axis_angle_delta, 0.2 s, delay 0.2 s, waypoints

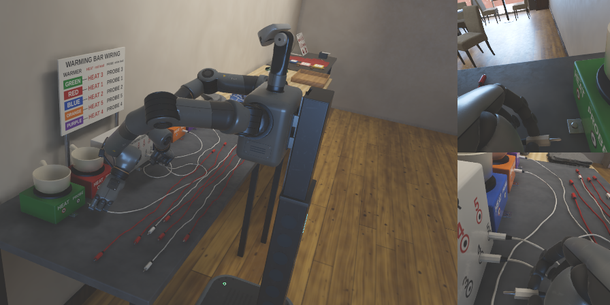R 513 1 34, 45 2 -89, -32 -93 -18, 0, tips 16 34 108, 25 54 109, 6 46 63, -14 44 56. L 525 411 29, 41 7 -91, 33 -94 8, 0, tips 16 -35 107, 25 -55 109, 6 -46 63, -14 -43 57. Base. Camera -207 1378 827, 25 -88 -41, -93 -33 13

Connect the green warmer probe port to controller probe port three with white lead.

right position: 0.4 0.0 0.0; thumb: 0.5 1.2 -0.6; index: -0.1 -1.1 -0.8; middle: 0.0 -0.1 0.0; ring: 0.0 -0.1 0.1
left position: 0.3 0.0 0.0; gripper: 0.1; thumb: 0.4 -1.2 -0.5; index: -0.1 1.1 -0.7; middle: 0.0 0.0 0.0; ring: 0.0 0.0 0.0
base: 0.0 0.0 -0.1
